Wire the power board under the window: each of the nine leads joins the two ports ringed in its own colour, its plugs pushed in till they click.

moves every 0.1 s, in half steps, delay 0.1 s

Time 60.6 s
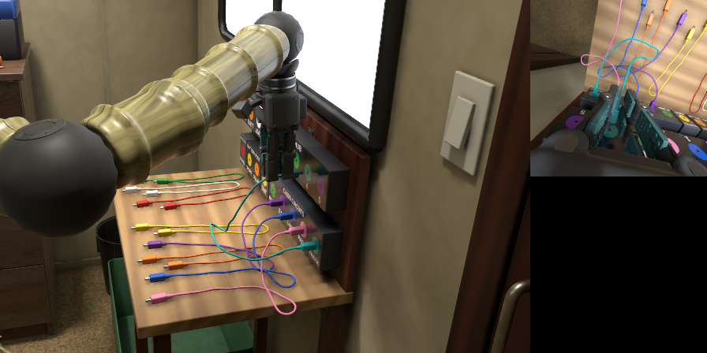C525 R510607476506600502468500595012e453567370

hold
hold
hold
hold
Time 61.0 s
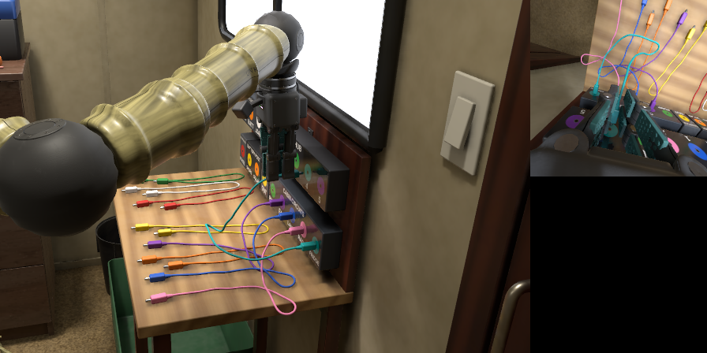C525 R510607476506600502468500595012e453567370

hold
hold
hold
R502498502
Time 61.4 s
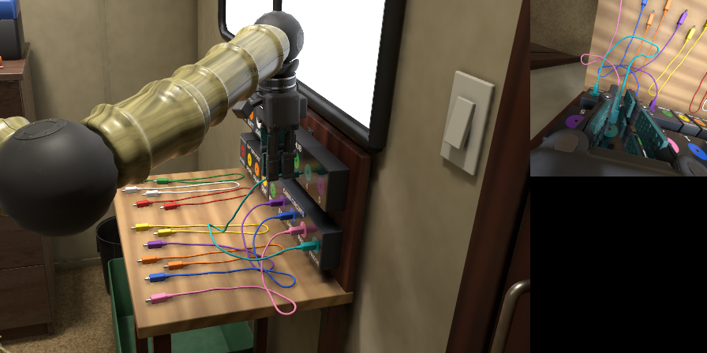C525 R510607476506600502468500595012e453567370

R508496504
R510496504
R510498504
R510500504
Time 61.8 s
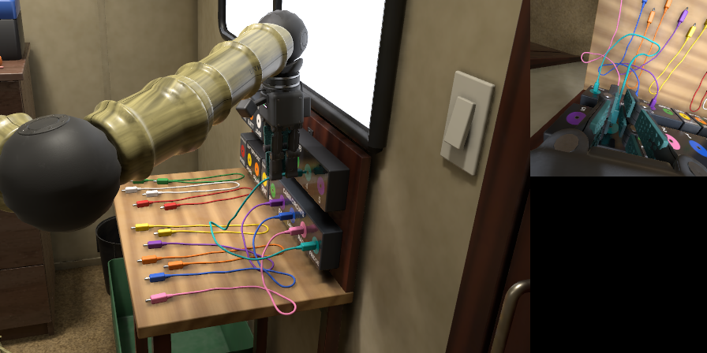C525 R512606477506600502468500595012e453566371

R510498504
R510498504
R512500504
R514500506
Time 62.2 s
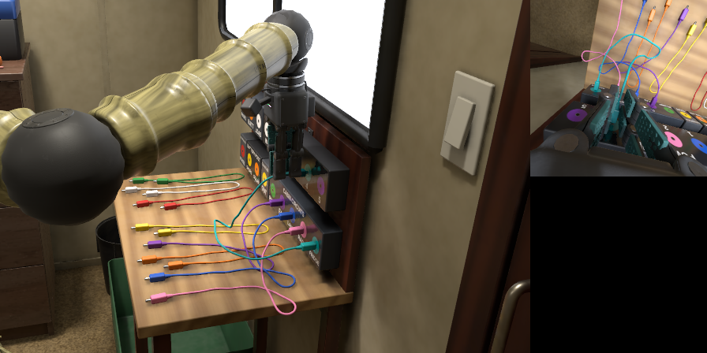C525 R514606477505600502468500595012e454565372

R518500507
R520500507
R518500507
R518500507
